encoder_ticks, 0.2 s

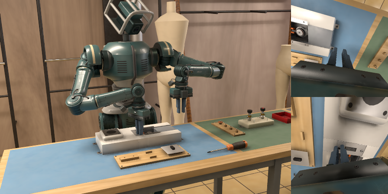R joints 52 24 -70 109 -123 103 142, 376 -57 65, 1 0 -100, -92 -39 -1, 8. L joints 64 53 -71 129 77 -97 73, 342 185 136, -1 -1 -100, -1 100 -1, 17. Torso joints 457. Base. Camera 1665 -469 556, -92 32 -23, 34 94 -3
2637,2321,1256,3289,653,3215,3661,8,2777,2652,1236,3510,2925,945,2875,17,457,0,0,2048

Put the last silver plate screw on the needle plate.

2608,2308,1290,3287,628,3241,3853,0,2777,2652,1236,3510,2925,945,2875,17,456,0,0,2048
